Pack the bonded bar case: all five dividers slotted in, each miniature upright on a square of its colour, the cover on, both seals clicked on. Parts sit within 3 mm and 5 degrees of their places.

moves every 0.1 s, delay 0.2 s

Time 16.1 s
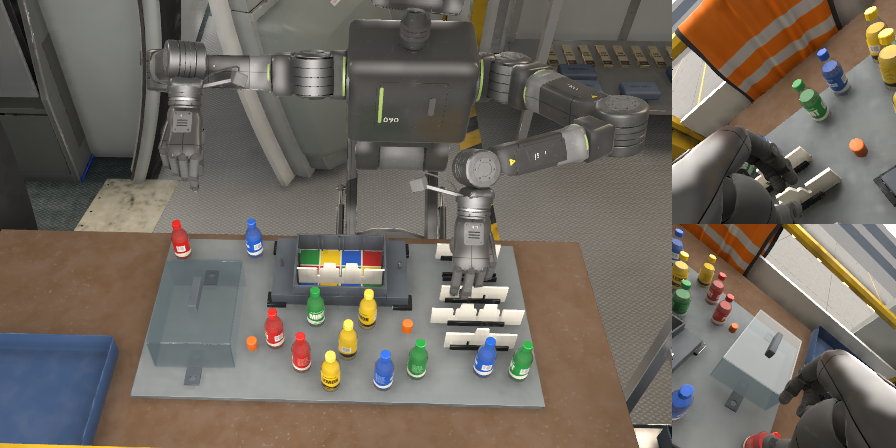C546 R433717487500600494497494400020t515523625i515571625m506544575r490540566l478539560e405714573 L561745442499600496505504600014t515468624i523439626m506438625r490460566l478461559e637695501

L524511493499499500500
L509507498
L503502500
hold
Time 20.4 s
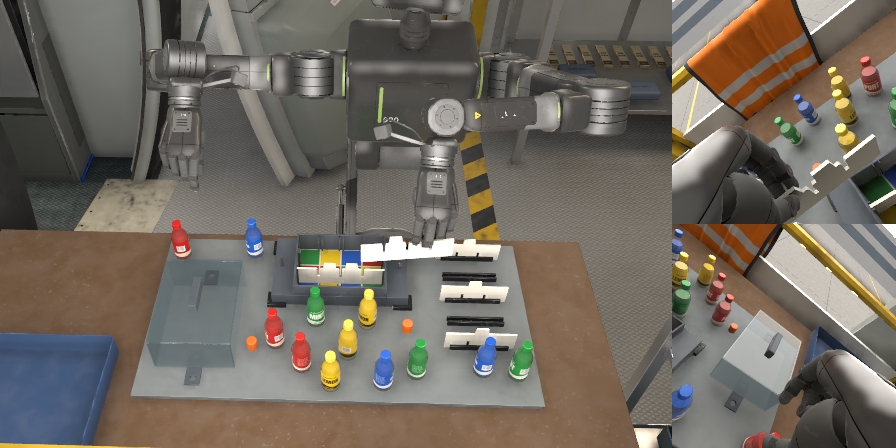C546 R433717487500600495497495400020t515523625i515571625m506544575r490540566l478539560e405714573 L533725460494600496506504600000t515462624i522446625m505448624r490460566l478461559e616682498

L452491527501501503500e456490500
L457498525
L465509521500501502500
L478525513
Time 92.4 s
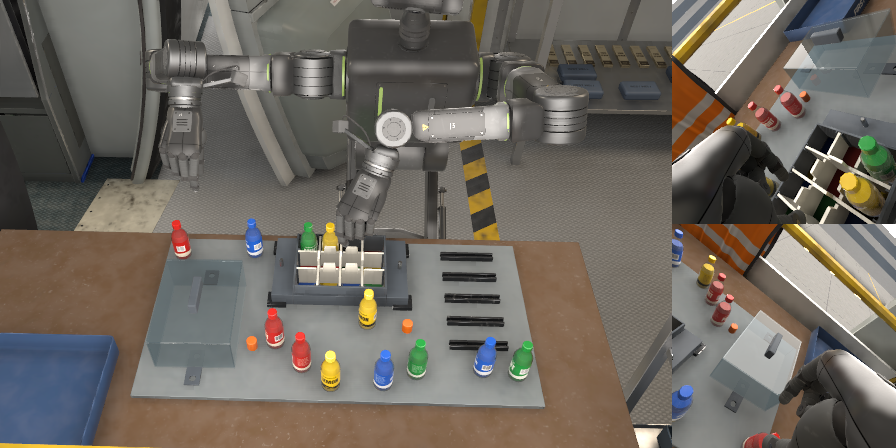C546 R433717487500600494497494400020t515523625i515571625m506544575r490540566l478539560e405713573 L511737464497600497553504585019t515477625i515429625m507457571r490459564l478460557e608686494

L545499459m500500502
L546500459m500500502e527511503
L546500460m500499502l501501501e525511504
L545499460r500501500e521510504
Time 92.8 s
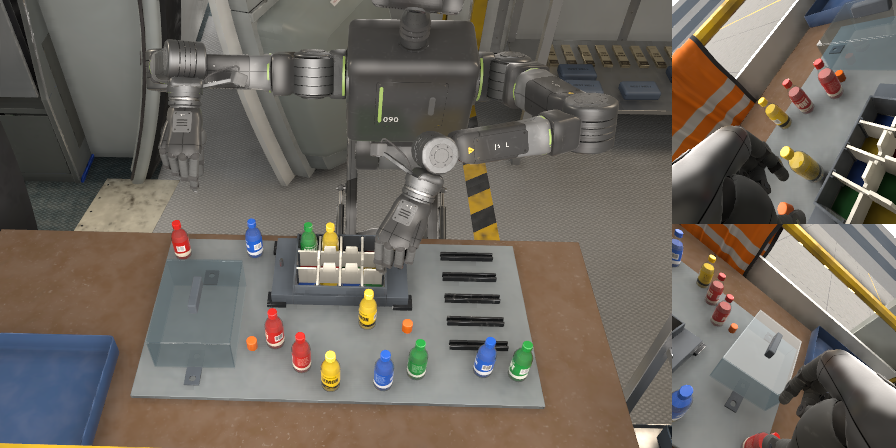C546 R433717487500600494497494400020t515523625i515571625m506544575r490540566l478539560e405713573 L529737448497600497553504585019t515477625i515429625m506457573r490459566l478460559e620691495

L545499460499500501500e518511503
L545500460
L545500460
L544499460
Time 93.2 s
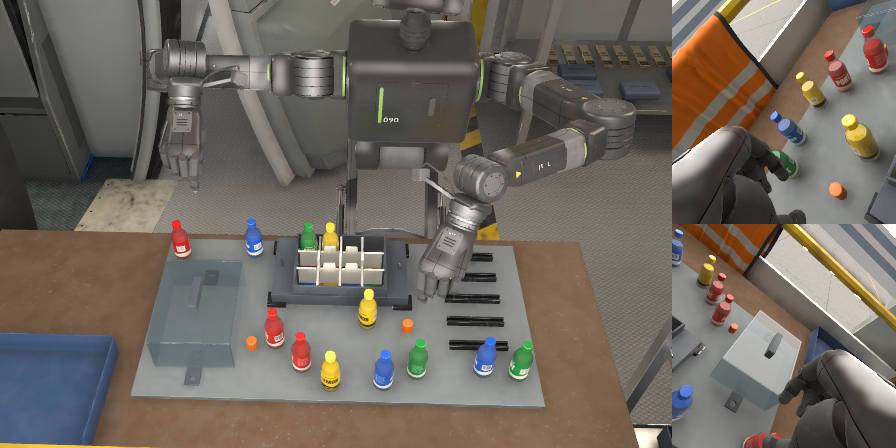C546 R433717487500600494497494400020t515523625i515571625m506544575r490540566l478539560e405714573 L548737429497600496553505585019t515477625i515429625m506456574r490460566l479461560e628696497

L541499463
L533499471
L523499481
L511499492
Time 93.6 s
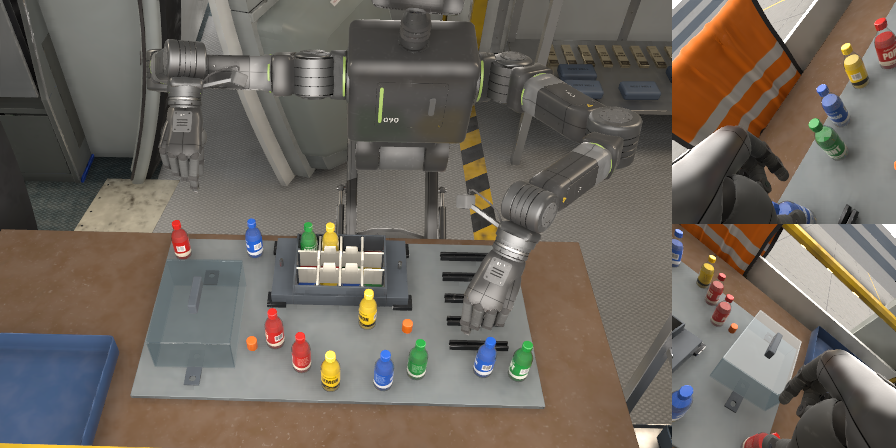C546 R433717487500600494497494400020t515523625i515571625m506544575r490540566l478539560e405714573 L563737416497600497553505585019t515477625i515429625m506456574r490460566l479461560e629701496

hold
L501498501
L501499501499499500500
hold
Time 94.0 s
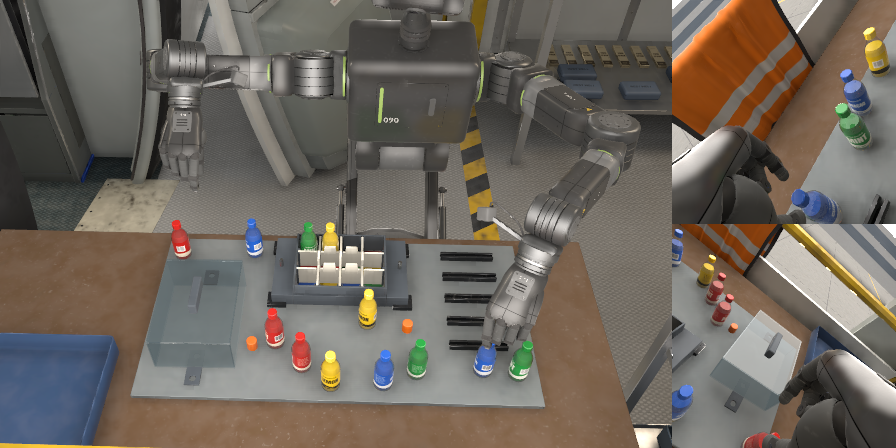C546 R432717487500600494497494400020t515523625i515571625m506544575r490540566l478539560e405714573 L567737412497600496553505585019t515477625i515429625m506456574r490460566l479461560e629701496

hold
hold
L500505501500501500500
L500511500
L500516500e500504499
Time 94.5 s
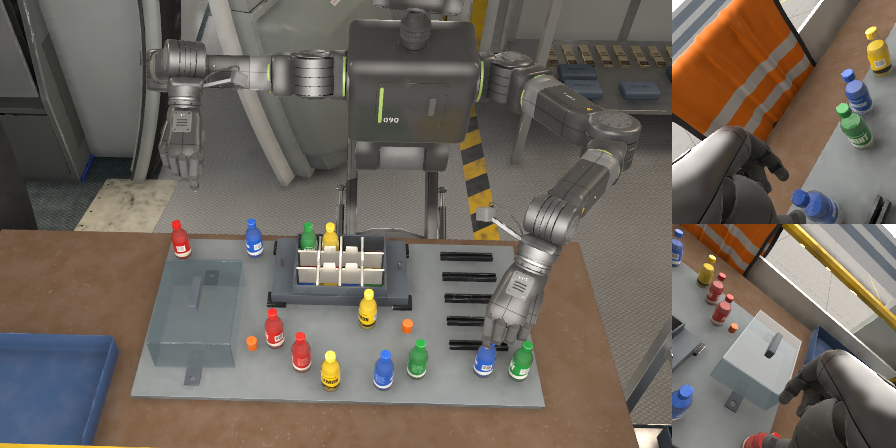C546 R433717487500600494497494400020t515523625i515571625m506544575r490540566l478539560e405714573 L567738412497600495552506585019t515477625i515429625m506456574r490460566l479461560e629702496

L501515500499500500500
L501510501
hold
hold
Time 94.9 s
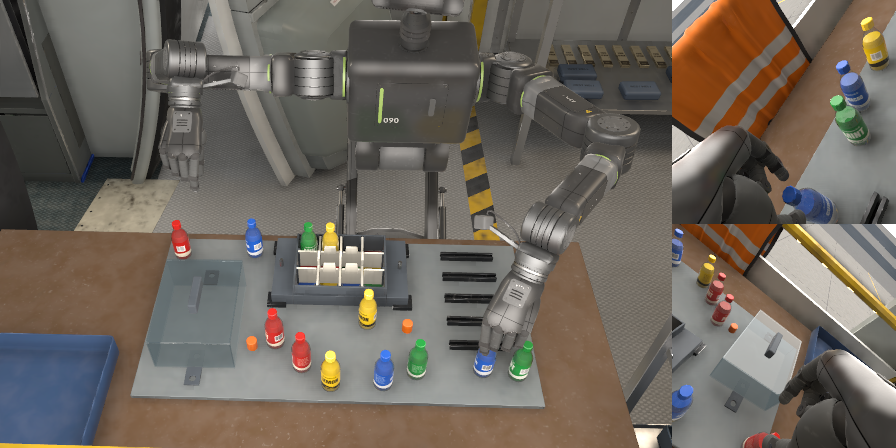C546 R433717487500600495497495400020t515523625i515571625m506544575r490540566l478539560e405714573 L566744412497600495553506585019t515477625i515429625m506456574r490460566l479461560e630703496

hold
Lt500495500i500504500
hold
Lt500495500i500505500
Lt500495500i500505500
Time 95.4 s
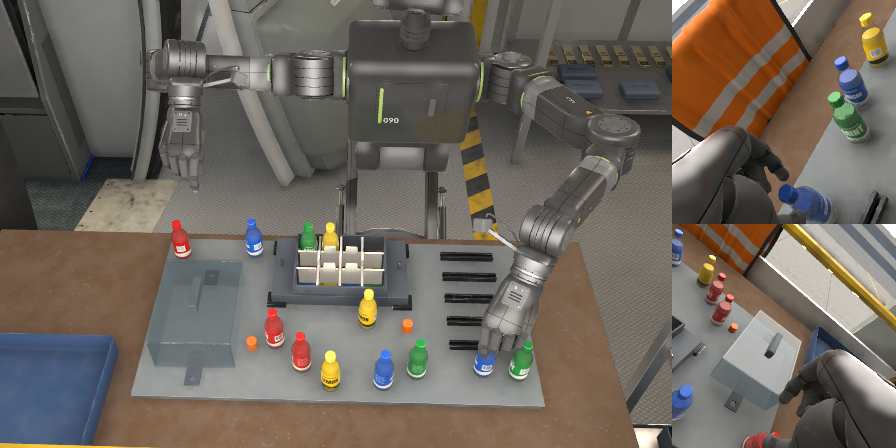C546 R433717487500600494497494400020t515523625i515571625m506544575r490540566l478539560e405714573 L566744412497600495553506585015t515473625i515432625m506456574r490460566l479461560e630703496

Lt500496500i500505500
Lt500496500i501505500
Lt500495500i501505500
Lt500495500i501505500
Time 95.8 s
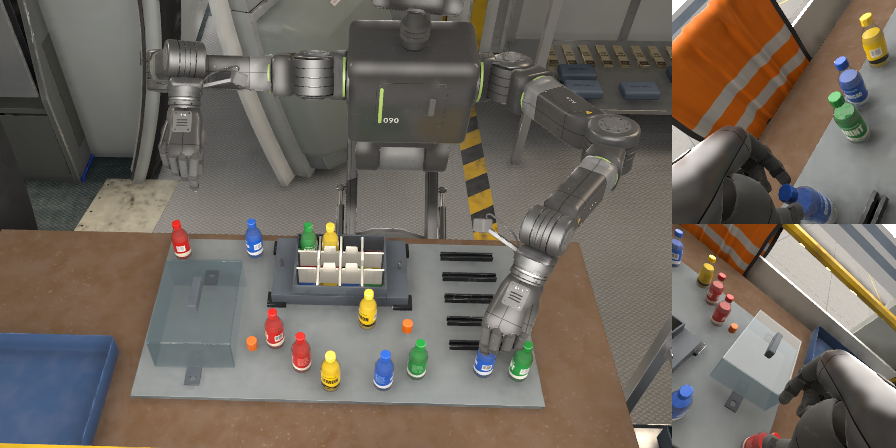C546 R433717487500600494497494400020t515523625i515571625m506544575r490540566l478539560e405714573 L566744412497600495553506585008t515469625i515437625m506456574r490460566l479461560e630703496

Lt500495500i500505500
Lt500496499i500504499r500500499
Lt501491497i501508497m500500497r500500498l500499498
Lt501486495i502513495r500500497l501500497
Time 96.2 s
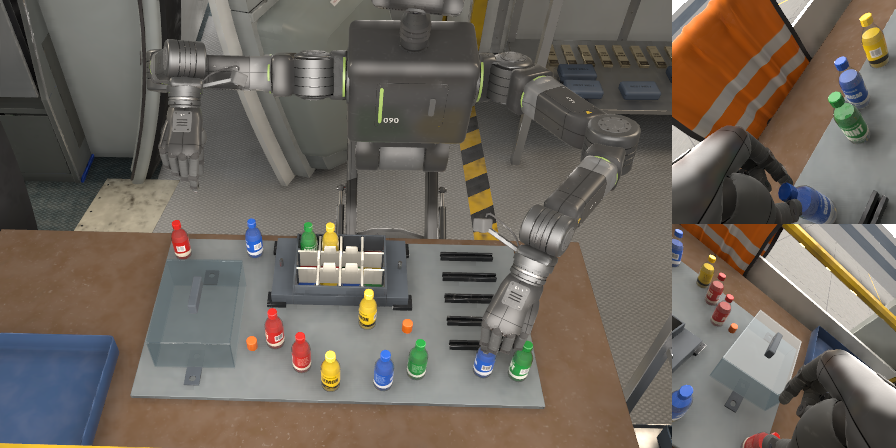C546 R433717487500600494497494400020t515523625i515571625m506544575r490540566l478539560e405714573 L566744412497600495553506585003t515466625i516440626m506456574r490460566l479461560e630703496

L501495501m500500497r500500497l501500497
L500488502t501485495i502514495m500500497r500500497l501500497
L494479507500500500500m500500497r500500497
L482474515m500500497r500500497l500500498
L470472524m500500497r500500497l500500498
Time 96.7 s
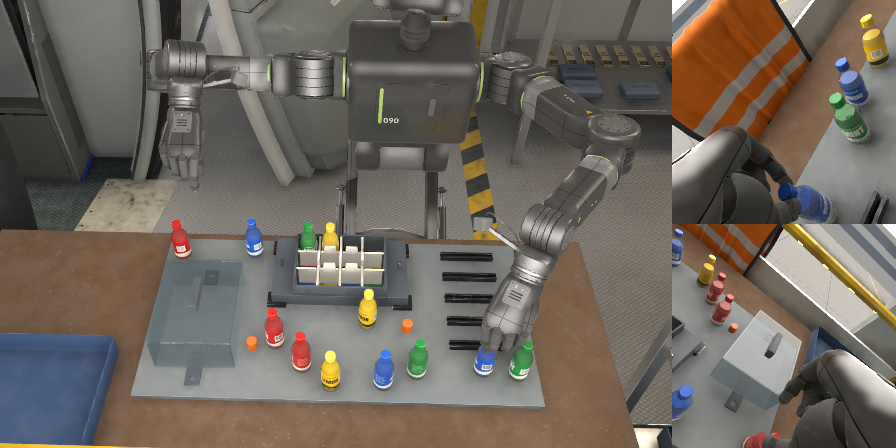C546 R433717487500600495497495400020t515523625i515571625m506544575r490540566l478539560e405714573 L566742412497600495553506585002t515465624i516441625m506456570r490460562l479461556e630702496

L462476530
L459482533m500500497r500499497l500499498e488482500
L458486533e486483500
L457488534m500500497l500499498e482483498
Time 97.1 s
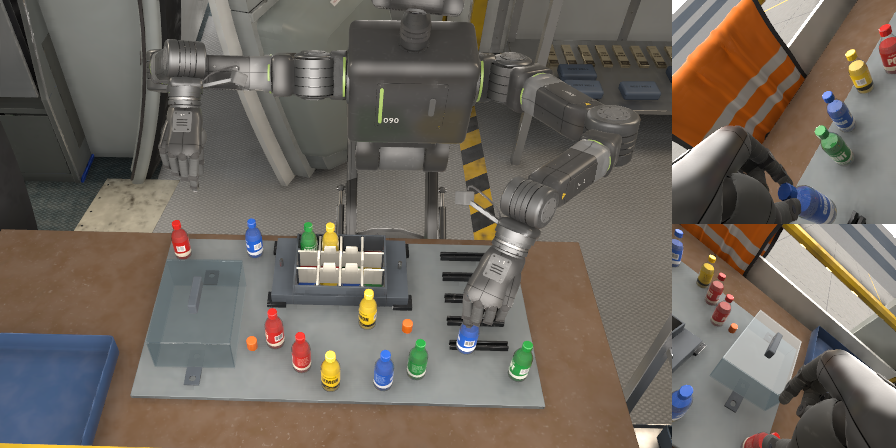C546 R432717487500600494497494400020t515523625i515571625m506544575r490540566l478539560e405714573 L554732421497600495553506585002t515465624i516441625m506456567r491460559l479461554e626695496

L456489534e479485498
L456489534m500499498r499499499l500499499e476485498
L457487534e474484499
L458488534e473484500
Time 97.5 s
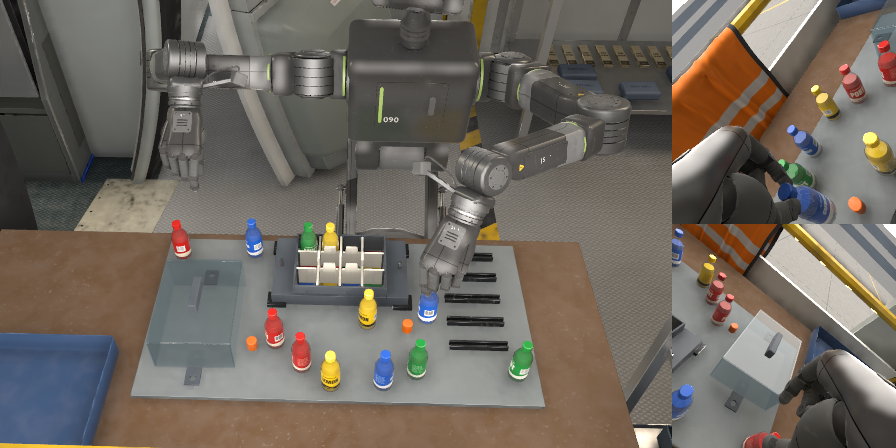C546 R433717487500600495497495400020t515523625i515571625m506544575r490540566l478539560e405713573 L537728434497600495553506585002t515465624i516441625m506456564r491460557l479459552e619689496

L458488534t502486495m500500499r500498499e471484501
L458488533e469486501
L459492533e465488501
L466496527e472491502
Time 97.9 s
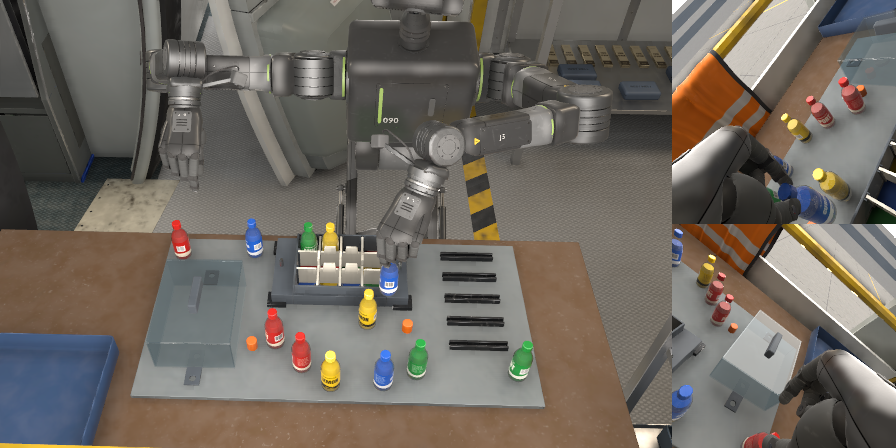C546 R433717487500600494497494400020t515523625i515571625m506544575r490540566l478539560e405713573 L517724449497600495553506585002t515465624i516441625m507455563r490457556l478459551e608683496

L478502518
L490505509
L498503504
hold
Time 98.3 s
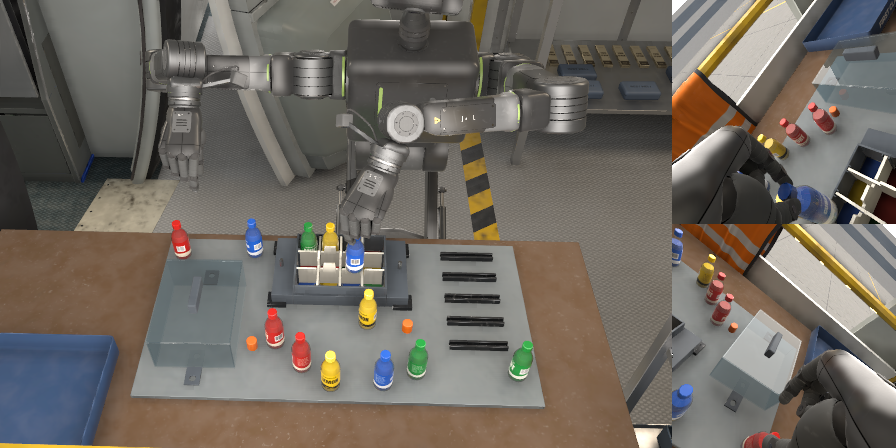C546 R432717487500600494497495400020t515523625i515571625m506544575r490540566l478539560e405714573 L507724456497600495553506585002t515465624i516441625m507455563r490457556l478459551e600681496

hold
hold
L501509501
L501522500
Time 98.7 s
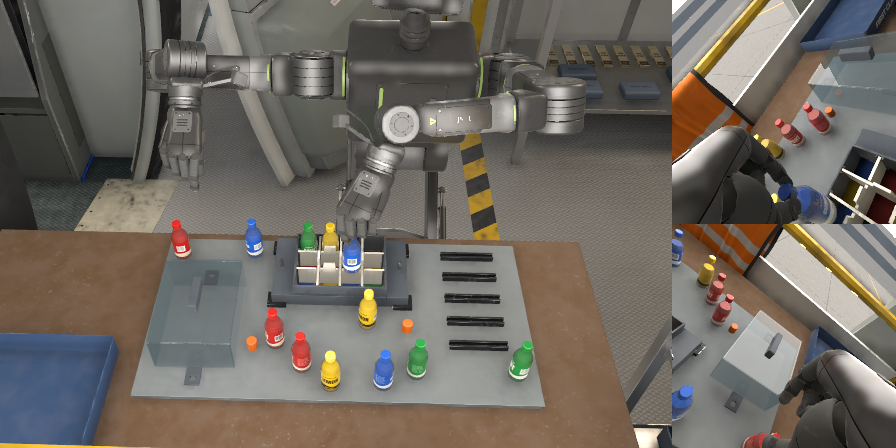C546 R433717487500600494497494400020t515523625i515571625m506544575r490540566l478539560e405714573 L507724456497600495553506585002t515465624i516441625m507455563r490457556l478459551e600681496

L502536500
L501540501500500501500e499516493
L501535501
L501523502
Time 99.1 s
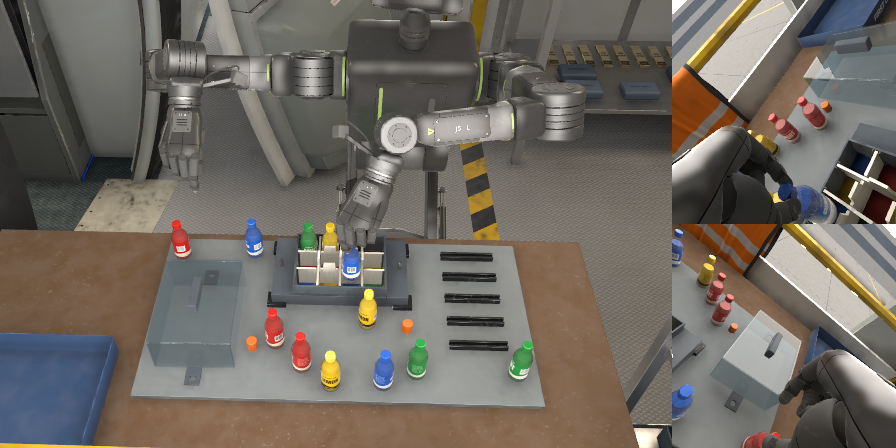C546 R433717487500600494497494400020t515523625i515571625m506544575r490540566l478539560e405714573 L507737456497600495553506585002t515465624i516441625m507455563r490457556l478459551e600686494

L501510501
L501503501
hold
hold
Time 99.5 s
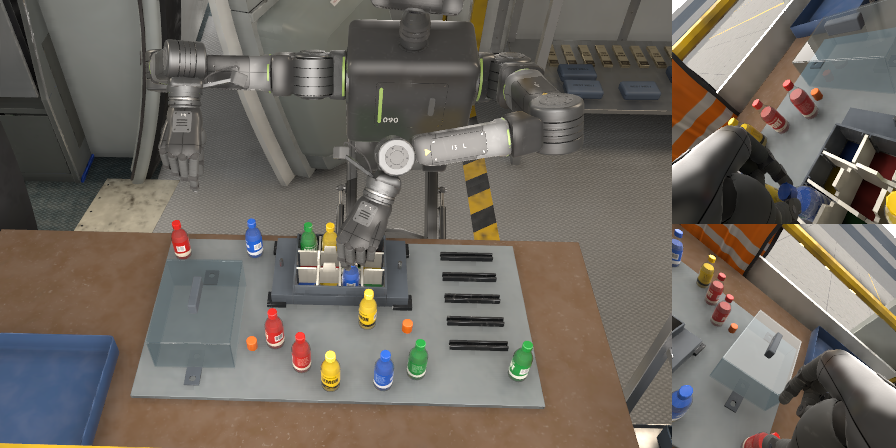C546 R433717487500600494497494400020t515523625i515571625m506544575r490540566l478539560e405714573 L507743456496600495553506585002t515465624i516441625m507455563r490457556l478459551e600689493

L501500501500501500500t501490497i502511497
L501500501500502500500t500496499i500504499
L502499501500501500500t500501500i500499500
L502499501500499500500t500501500i500499500
L501498501t500502500i500498500
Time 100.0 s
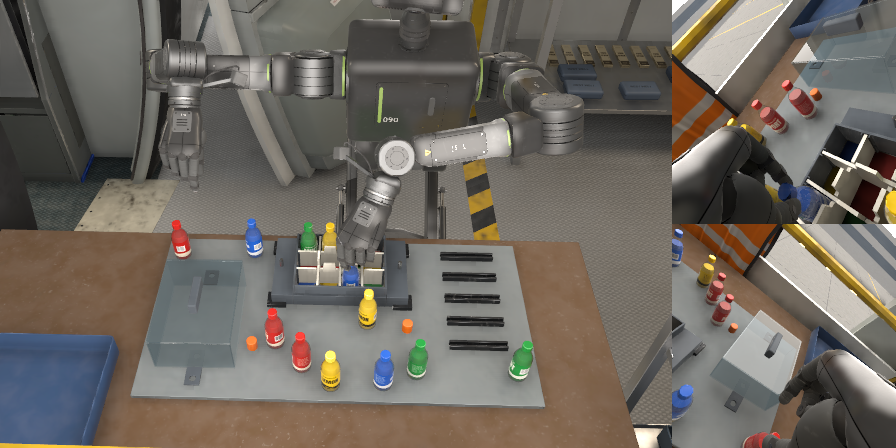C546 R433717487500600494497494400020t515523625i515571625m506544575r490540566l478539560e405714573 L507743456496600495554506584003t515466624i516440626m507455563r490457556l478459551e601689493

L501496501t500502500i499498500
L501488500500501500500t500506500i499494500m500500502r500501501l500501501
L503480498500503500500t500509500i499492500r500501502l501502503
L508473486500507500500i500493500m500501507r500502506l500502505
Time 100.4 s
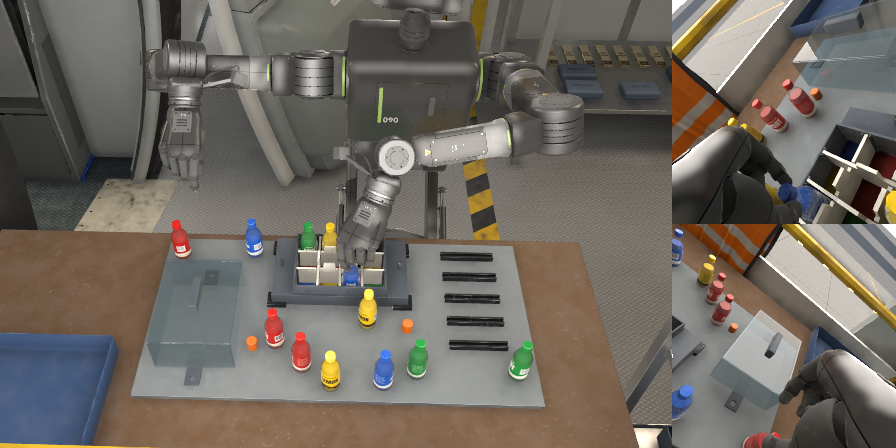C546 R432717487500600495497495400020t515523625i515571625m506544575r490540566l478539560e405714573 L507742456497600495553506584007t515468625i515438626m507455563r490457556l478459551e601688493

L514473472500511500500m500503506r500501504
L518484460500514500500m500501507l500500502e510511497
L519498458500514500500m500500505r500502503l501500502
L514510469500511500500r500502503
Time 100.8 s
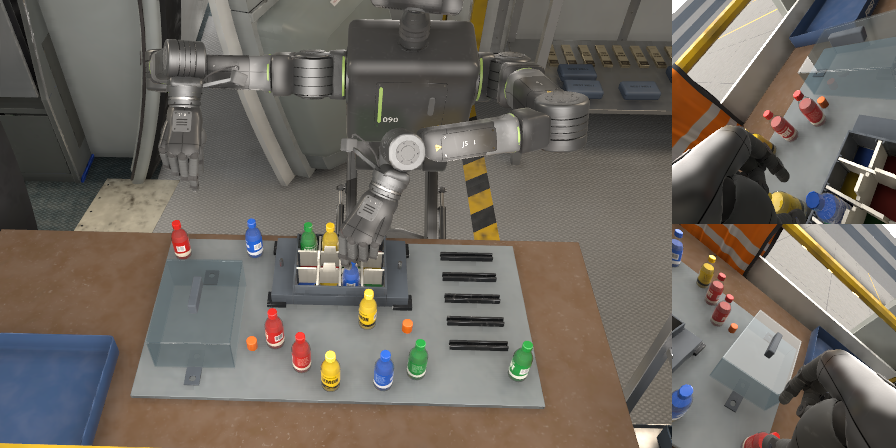C546 R433717487500600494497494400020t515523625i515571625m506544575r490540566l478539560e405714573 L510733449497600496562505578018t515476625i515430626m507457569r490459561l478461556e604689493

L508515485499508500500r500501503
L503511497m500500501l500500502
Lr500499501
L501499501r500499501l500500502
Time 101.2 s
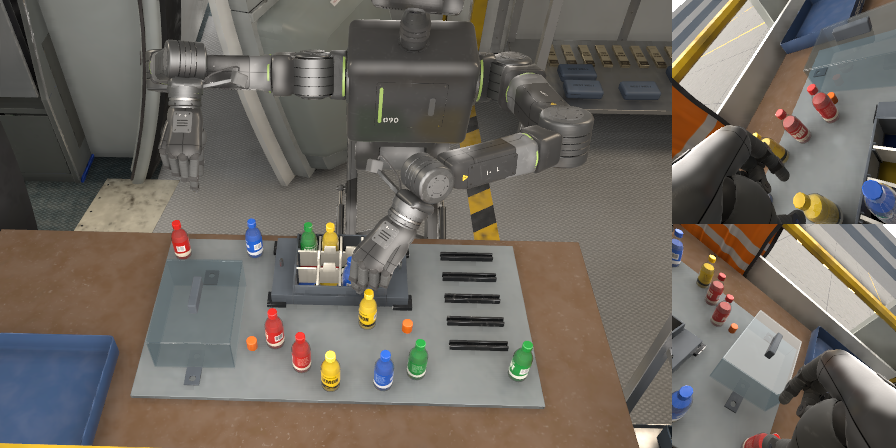C546 R433717487500600495497495400020t515523625i515571625m506544575r490540566l478539560e405714573 L514737438496600496572505569019t515477625i515430626m507457573r490461564l479461558e605696491

L501499501500500500500r500499501
hold
L501502501r500500501
L501508500
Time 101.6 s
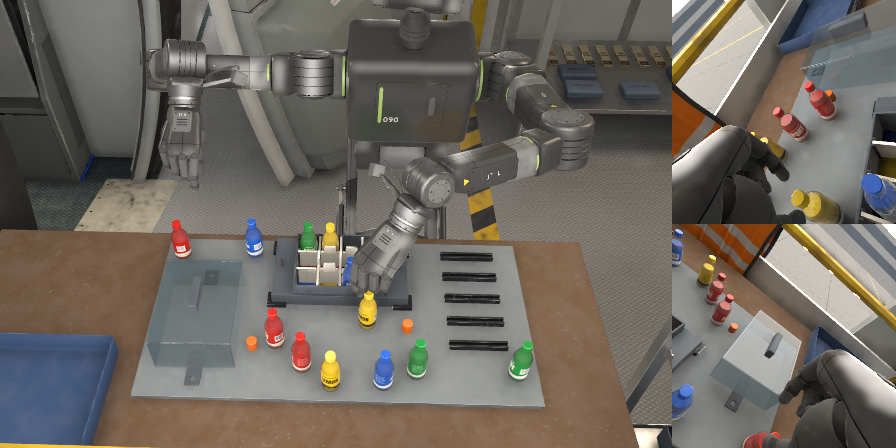C546 R433717487500600494497494400020t515523625i515571625m506544575r490540566l478539560e405714573 L515738438496600496573505568019t515477625i515430626m507457574r490460565l479461560e605696491

L501514500
L501516500
L501513500
hold
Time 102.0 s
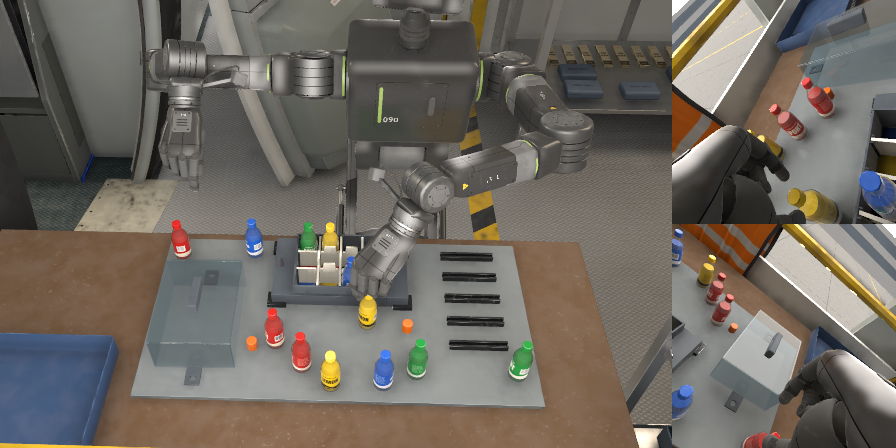C546 R433717487500600494497494400020t515523625i515571625m506544575r490540566l478539560e405714573 L514742438496600496573505568019t515477625i515430626m507457574r490460566l479461560e606699490

hold
hold
Lt500497500i500504500
Lt500494500i500506500
Li500507500
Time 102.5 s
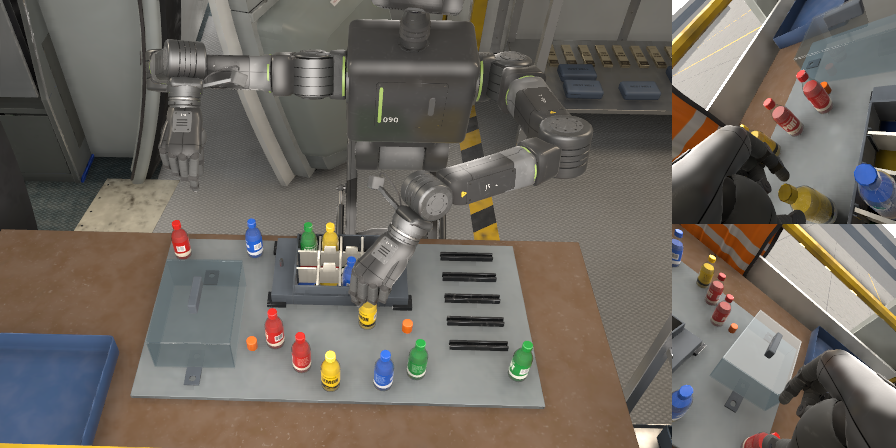C546 R433717487500600494497494400020t515523625i515571625m506544575r490540566l478539560e405714573 L514744438496600496573505568019t515477625i515430626m507457574r490460566l479461560e606700490

Lt500495500i500507500
Lt500495500i500507500
Li501507500
Lt500495500i501507500
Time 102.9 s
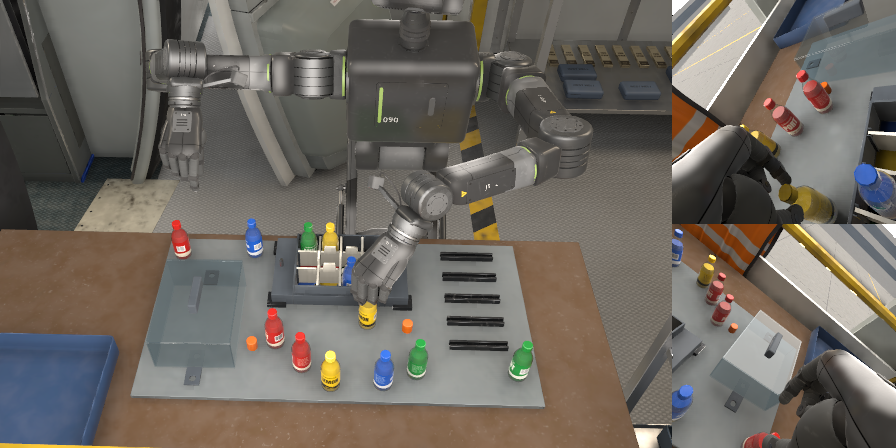C546 R433717487500600494497494400020t515523625i515571625m506544575r490540566l478539560e405714573 L514744438496600496573505568008t515470625i515438626m507457574r490460566l479461560e606700490

Lt500499499i500503499
Lt500494498i501507497m500500499r500500499l500500499
Lt501488496i502512495m500500497r500500497l501500497
L501498501t501485496i502514495
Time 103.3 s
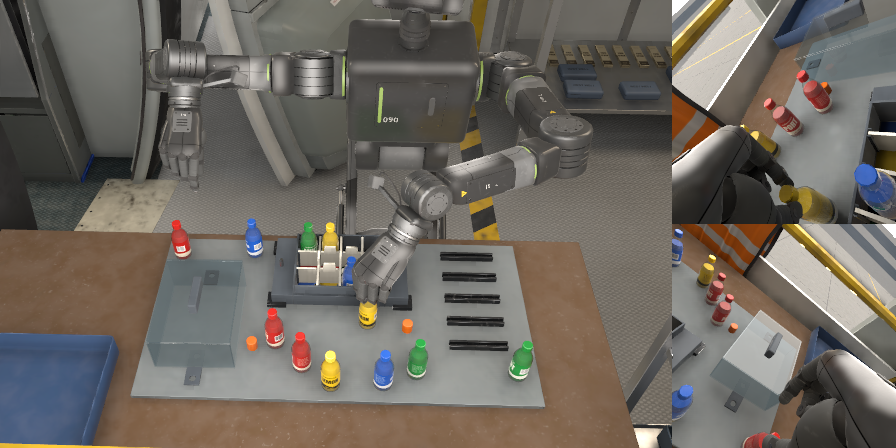C546 R433717487500600494497494400020t515523625i515571625m506544575r490540566l478539560e405714573 L514744438496600496573505568005t515469625i516442626m507457574r490460566l479461560e606700490

L501492501m500500497r500500497l501499497
L501483502m500500497r500500497l501500497
L502469506t502486496m500500497r500500497e500484504
L503459511m500500497r500500497l500500498e500476506
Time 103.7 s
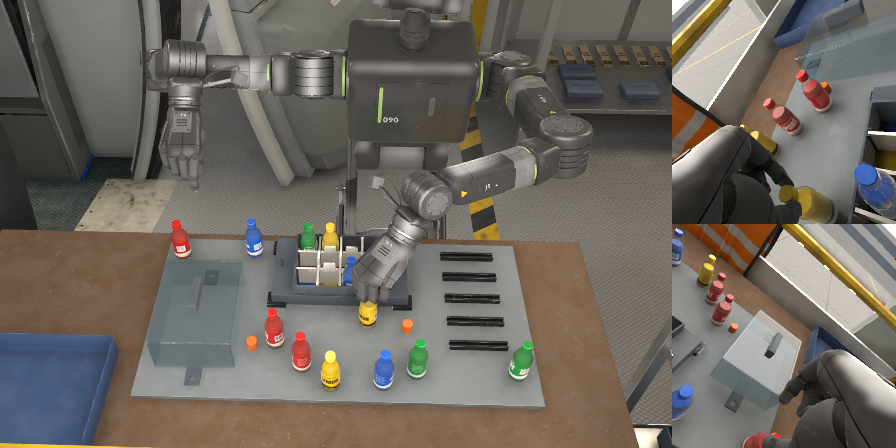C546 R433717487500600495497495400020t515523625i515571625m506544575r490540566l478539560e405714573 L514743438496600496573505568003t515467624i516443626m507456570r490460563l479460556e606699490

L504455522
L505460533m500500497r500499497l500500498
L506471543501501500500
L507480547m500500497l500499498e518480511
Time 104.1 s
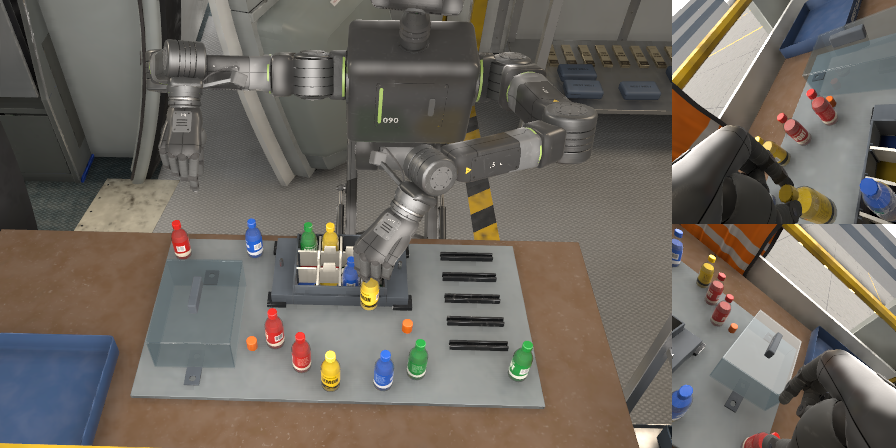C546 R432717487500600494497494400020t515523625i515571625m506544575r490540566l478539560e405714573 L515727445496600496573506568003t515467624i516443626m507456567r491460559l479460554e608689493

L507490548r499499499
L507497543500500500500
L505505530m500499498r499499499l500499499
L503509515
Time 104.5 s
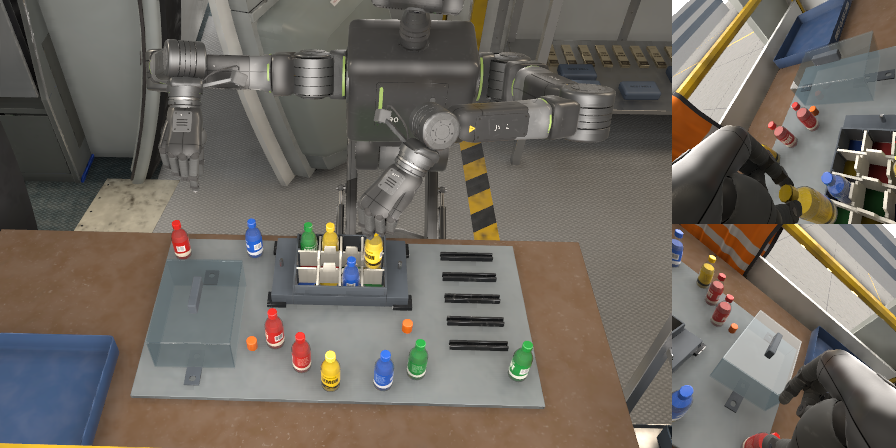C546 R433717487500600494497494400020t515523625i515571625m506544575r490540566l478539560e405713573 L518722461496600496573505568003t515467624i516443626m507456564r490459557l479460552e615683497

L501508506
Lr500498499
hold
hold
